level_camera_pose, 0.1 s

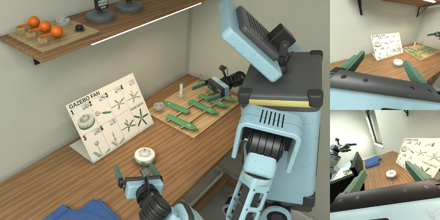R 171 808 1312, -88 10 -47, -48 0 88, 110. L -97 780 793, -35 11 93, 92 23 32, 110. Base. Camera 1098, 0 57 82, 100 0 0
R543702578412510453452500588110 L476695448465511593592523532110 B500500500

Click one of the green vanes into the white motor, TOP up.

R543702578412510453453500588110 L476695449465511593592523532110 B504513528
